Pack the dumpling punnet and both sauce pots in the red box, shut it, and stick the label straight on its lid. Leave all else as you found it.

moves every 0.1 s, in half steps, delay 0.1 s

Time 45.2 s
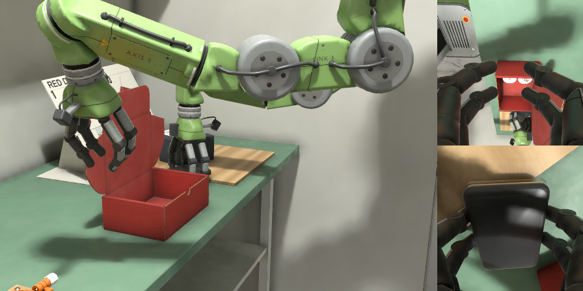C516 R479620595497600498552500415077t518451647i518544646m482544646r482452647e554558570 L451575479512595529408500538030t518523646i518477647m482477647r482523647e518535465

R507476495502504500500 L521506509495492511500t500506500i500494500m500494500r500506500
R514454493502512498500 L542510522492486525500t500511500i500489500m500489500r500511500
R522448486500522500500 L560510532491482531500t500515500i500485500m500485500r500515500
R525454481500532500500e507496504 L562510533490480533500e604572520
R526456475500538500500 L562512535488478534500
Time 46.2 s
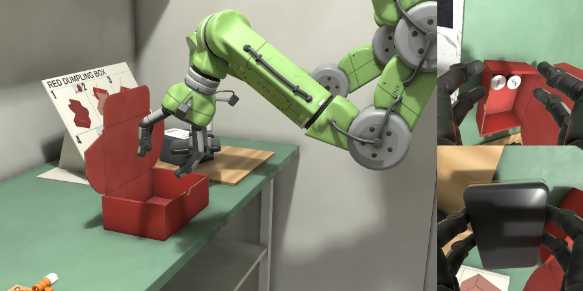C516 R487598585495600501499501400077t518451647i518544646m482544646r482452647e562557565 L476581497452587509414452514061t518539646i518462647m482461647r482539647e565562463

R495452423500546500500 L555520554508500555500
R481466414498534500500e485476484 L547522556512506556500
R470478407498522500500 L540524558513510558500
R464488406500514500500 L533522561515514559500
R460494407500508500500 L525520561517518559500
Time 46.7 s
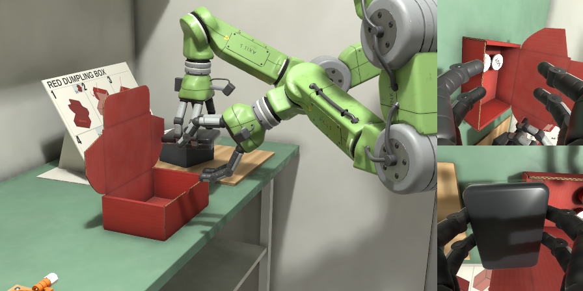C516 R484588564495600503467501406077t518451647i518544646m482544646r482452647e559552560 L489585512416552516449415510061t518539646i518461647m482461647r482539647e568561429

R460498407498506500500 L517518559518520557500
R462496407498506502500 L514518555517522553500
R468496417 L512516546514520544500
R476496435500502502500 L509512533511514533500
R485498460 L504508517507510522500
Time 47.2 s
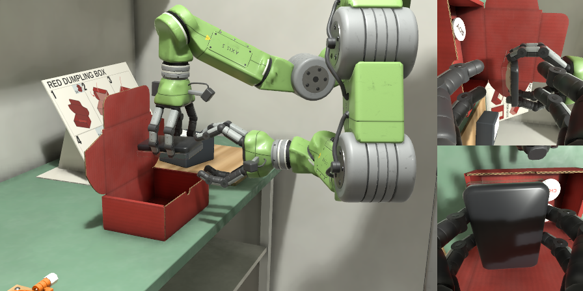C516 R474587542496600503462501407077t518451647i518544646m482544646r482452647e548550551 L493587528407507536493400502061t518539646i518461647m482461647r482539647e552564427

R492500480 L501504506
R499502494498500500500
hold
L501502496
R500500498 L489502502503500497500
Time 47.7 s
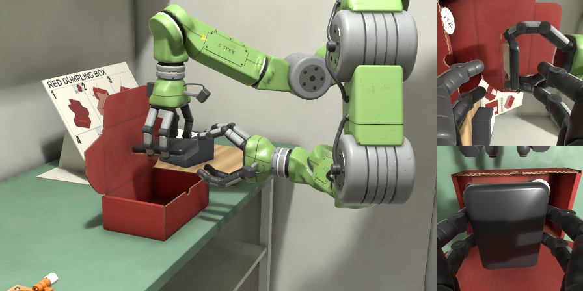C516 R472587538496600502462500408077t518451647i518544646m482544646r482452647e546550549 L493588530408500539500400500061t518539646i518461647m482461647r482539647e553566429

L467502511506498493500
L453502518508498494500t500495500i500505500m500505500r500495500
L451502517505498495500
L453502516t500495500i500505500m500505500r500495500
L458502513t500495500i500508499m500508499r500492499
